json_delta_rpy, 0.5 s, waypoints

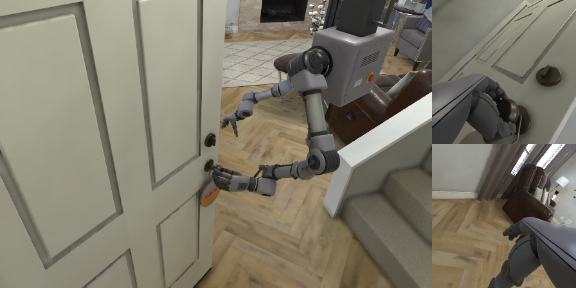R 568 65 727, 0 0 -100, 100 0 0, 96, tips 15 -12 123, 26 105 124, 5 106 125, -16 106 122, -40 102 103. L 184 483 890, 98 22 0, 21 -92 -33, 42, tips 15 -18 124, 23 -76 125, 5 -75 126, -13 -68 122, -33 -69 109. Base. Camera -601 1203 1820, 60 -53 -59, -64 -77 4

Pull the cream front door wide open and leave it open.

{"right": {"position": {"x": -0.8, "y": -0.1, "z": -0.8}, "rotation": {"roll": 0.0, "pitch": 0.1, "yaw": 0.0}}, "left": {"position": {"x": -1.9, "y": -0.3, "z": -0.1}, "rotation": {"roll": -0.9, "pitch": -0.3, "yaw": 0.0}, "grip": 0.29, "thumb": {"thumb_x": 6.5, "thumb_y": -43.1, "thumb_z": -16.9}, "index": {"index_x": -2.0, "index_y": 26.7, "index_z": -8.2}, "middle": {"middle_x": 0.0, "middle_y": 17.5, "middle_z": -5.1}, "ring": {"ring_x": -0.4, "ring_y": -0.7, "ring_z": 0.0}, "little": {"little_x": -0.2, "little_y": -0.3, "little_z": 0.0}}, "base": {"forward": -52.1, "left": 2.7, "turn_left": -2.2}}
